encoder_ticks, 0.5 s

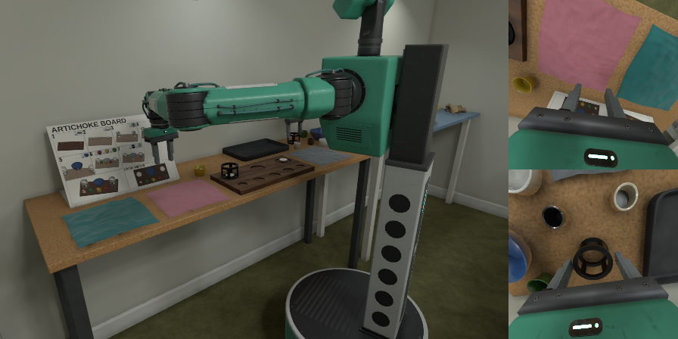R joints 77 69 -92 88 86 -76 37, 577 -512 54, 0 0 -100, 29 96 0, 82. L joints 88 57 -93 88 89 -85 23, 635 396 145, 0 0 -100, 15 99 0, 46. Torso joints 632. Base. Camera -270 1142 523, 53 -77 -35, -83 -56 -1
2926,2828,997,3047,3024,1187,2468,82,3050,2692,988,3052,3061,1082,2313,46,632,0,0,2048

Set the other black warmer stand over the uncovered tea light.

2926,2826,998,3045,3025,1185,2467,65,3050,2692,988,3051,3061,1082,2313,46,632,0,0,2048
